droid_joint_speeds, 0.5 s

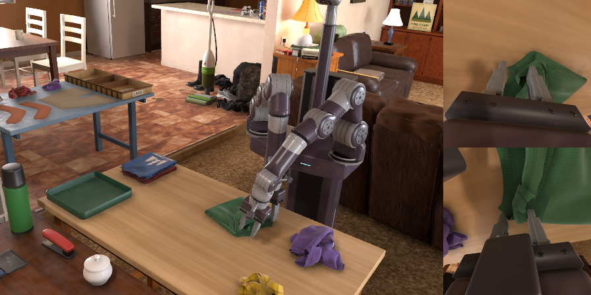R joints -40 53 -3 126 -2 4 47, 311 17 829, 0 0 -100, -11 -99 0, 39. L joints -18 17 93 24 20 42 -173, 442 9 831, 0 -24 -97, 5 -97 24, 39. Torso joints 727. Base. Camera 1550 655 1711, -75 -53 -40, -59 80 5

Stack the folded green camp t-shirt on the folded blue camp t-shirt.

[0.01, -0.26, -0.02, 0.11, 0.02, 0.18, -0.03, 0.59, 0.01, -0.22, -0.15, 0.29, -0.02, 0.08, 0.03, 0.58, 0.004, 0.000, 0.000, 0.000]
